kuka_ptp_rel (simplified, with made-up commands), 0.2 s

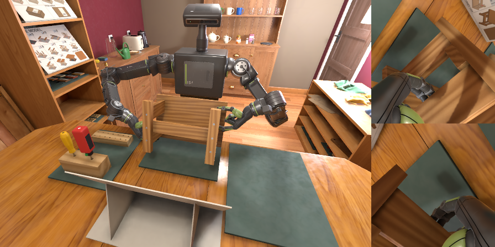R joints 64 67 -81 104 133 -51 84, 419 -141 893, -17 98 4, 27 8 -96, 54, tips 15 15 124, 23 84 125, 6 84 125, -10 43 56, -22 41 51. L joints 27 42 -4 116 104 -93 119, 393 141 1002, -15 -99 5, -27 9 96, 54, tips 15 -16 124, 23 -85 125, 5 -85 125, -10 -43 56, -22 -42 51. Torso joints 348. Base. Camera 1055 164 1397, -81 -20 -56, -24 97 0

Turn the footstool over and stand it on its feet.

R: PTP_REL {A1 0.27, A2 0.08, A3 -0.31, A4 0.03, A5 1.00, A6 -1.71, A7 3.10}
R: GRIP(39.4)
L: PTP_REL {A1 1.91, A2 -0.02, A3 -1.48, A4 -1.85, A5 1.41, A6 -1.07, A7 3.29}
L: GRIP(39.2)
